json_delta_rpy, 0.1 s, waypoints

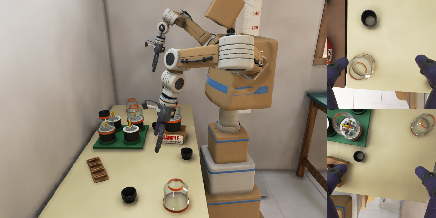R 390 -291 1126, 29 -1 -96, 0 -100 1, 107, tips 0 -62 146, 0 61 147. L 402 378 993, 29 0 -96, -1 -100 0, 105, tips 0 61 146, 0 -60 147. Base. Camera 406 1162 1431, -4 -93 -37, -100 6 -4

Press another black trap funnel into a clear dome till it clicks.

{"right": {"position": {"x": 0.8, "y": 0.7, "z": -0.1}, "rotation": {"roll": -0.1, "pitch": 0.0, "yaw": -0.1}, "index": {"index_x": 0.0, "index_y": 0.3, "index_z": -0.1}}, "left": {"position": {"x": 0.2, "y": 0.2, "z": -0.6}, "rotation": {"roll": -0.3, "pitch": 0.1, "yaw": 0.7}, "grip": 0.84, "thumb": {"thumb_x": 0.0, "thumb_y": 0.9, "thumb_z": 0.7}, "index": {"index_x": 0.0, "index_y": -0.7, "index_z": 0.5}}, "base": {"forward": 1.1, "left": 1.0, "turn_left": 7.5}}
